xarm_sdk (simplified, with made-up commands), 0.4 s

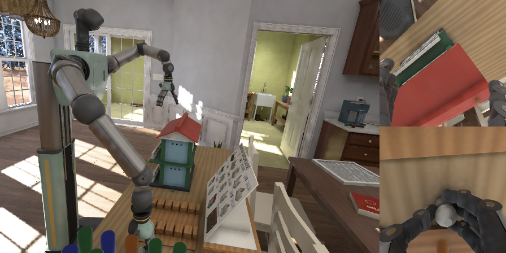R 458 -561 28, 1 -2 -100, 99 -17 1, 15, tips 0 -15 143, 23 9 144, 0 19 147, -23 9 144. L 511 245 466, 7 -2 -100, 80 60 4, 126, tips 0 76 145, 23 -74 147, 0 -74 147, -23 -74 147. Base. Camera 539 -1204 709, 9 96 -27, 99 -7 9
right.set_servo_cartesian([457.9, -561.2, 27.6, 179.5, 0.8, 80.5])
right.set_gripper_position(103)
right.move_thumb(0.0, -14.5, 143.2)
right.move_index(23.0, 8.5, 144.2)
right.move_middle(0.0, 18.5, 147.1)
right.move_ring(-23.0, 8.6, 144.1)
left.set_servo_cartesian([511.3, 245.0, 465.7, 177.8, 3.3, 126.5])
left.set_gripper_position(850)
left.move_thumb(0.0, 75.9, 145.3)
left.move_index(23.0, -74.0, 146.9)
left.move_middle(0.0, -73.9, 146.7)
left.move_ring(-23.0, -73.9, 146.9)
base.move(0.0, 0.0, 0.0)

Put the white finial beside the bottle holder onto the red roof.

right.set_servo_cartesian([460.6, -554.7, 68.8, 179.8, 0.7, 84.1])
right.set_gripper_position(5)
right.move_thumb(0.0, -5.2, 139.6)
right.move_index(23.0, 8.2, 144.2)
right.move_middle(0.0, 4.9, 143.0)
right.move_ring(-23.0, 7.3, 144.2)
left.set_servo_cartesian([511.4, 244.8, 465.8, 177.7, 3.2, 126.5])
left.move_thumb(0.0, 76.0, 145.4)
left.move_index(23.0, -73.9, 147.0)
left.move_middle(0.0, -73.8, 146.8)
left.move_ring(-23.0, -73.9, 147.3)
base.move(0.1, -0.1, 0.0)
